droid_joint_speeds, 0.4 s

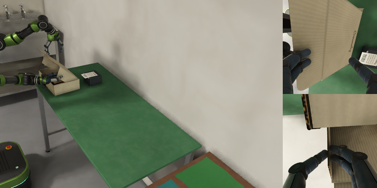R joints -27 -8 77 -101 -68 23, 561 -152 149, 100 4 0, -4 100 -3, 1, tips 0 -11 145, 12 7 146, -12 8 147. L joints -30 26 98 -19 -91 -153, 579 -24 293, -5 0 -100, 100 6 -5, 80, tips 0 49 145, 12 -48 147, -12 -48 147. Torso joints 795. Base. Camera -20 -1814 1071, 54 66 -52, 80 -59 9

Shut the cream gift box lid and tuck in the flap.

[0.00, 0.02, -0.01, 0.04, 0.02, -0.03, 0.86, 0.000, -0.018, 0.000, 0.000, 0.021, 0.001, 0.000, 0.021, 0.000, -0.02, -0.06, 0.03, -0.01, 0.05, 0.01, 0.37, 0.000, 0.000, 0.000, 0.000, 0.000, 0.000, 0.000, 0.000, 0.000, 0.000, 0.000, 0.000, 0.000]
